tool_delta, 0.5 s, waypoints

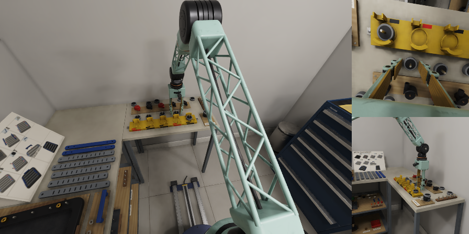R 4 747 884, 0 100 0, -99 0 -17, 61. Base. Camera 780, 0 68 74, 100 0 0

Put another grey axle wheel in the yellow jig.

R500500499500500500478 B500500500
